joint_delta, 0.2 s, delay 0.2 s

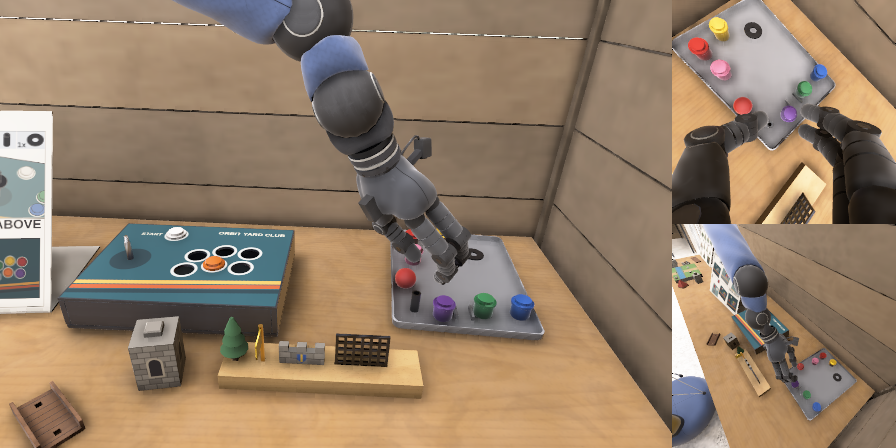R joints 92 29 113 114 39 -21 -41, 162 -941 106, -19 -47 -86, -98 8 17, 42, tips 0 -33 177, 15 31 178, -15 31 178. Torso joints 795. Base. Camera -149 -472 443, 65 -60 -47, -67 -74 3

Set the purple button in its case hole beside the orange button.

R476526521470478504527501t500500500i500499500m500500500 B500500500
